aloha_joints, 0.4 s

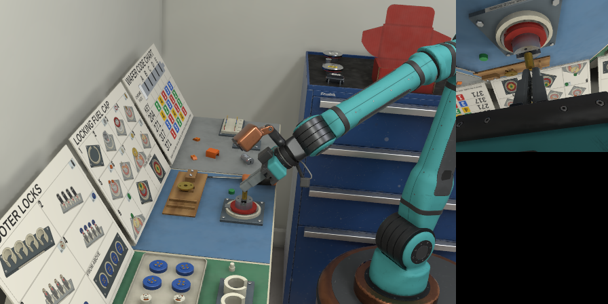R joints -18 -17 131 -45 33 64, 588 81 885, 70 -18 -69, 25 97 1, 4. Camera 905 1481 1627, -17 -90 -41, -99 16 5
[-0.314, -0.298, 2.285, -0.780, 0.575, 1.120, 0.03]

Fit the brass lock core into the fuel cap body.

[-0.313, -0.291, 2.297, -0.799, 0.563, 1.142, 0.00]
